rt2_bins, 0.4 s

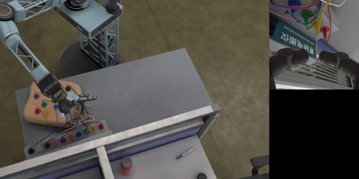R 580 592 250, -17 49 -86, -95 -32 0, 16, tips 0 -21 158, 30 125 157, 0 18 160, -30 120 161. Base. Camera 952 1186 1811, -39 -28 -88, -67 74 6

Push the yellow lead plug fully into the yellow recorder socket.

0 132 123 136 126 126 125 228 128 128 128 128 128 128 128 128 128 128 129 127 128 128 128
